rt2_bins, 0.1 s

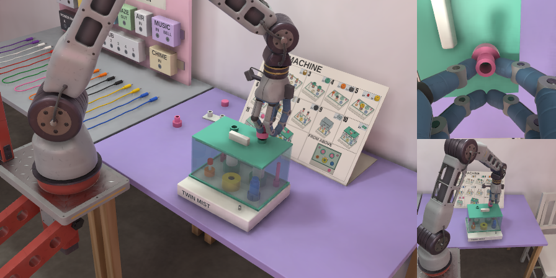R 667 -366 981, 0 0 -100, 100 -1 0, 13, tips 18 -15 147, 18 15 147, -18 6 144, -18 -7 144. Base. Camera -274 -971 1634, 64 55 -53, 66 -75 3

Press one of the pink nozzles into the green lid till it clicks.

0 128 128 128 128 128 128 255 128 128 128 128 128 128 128 128 128 128 128 128 128 128 128
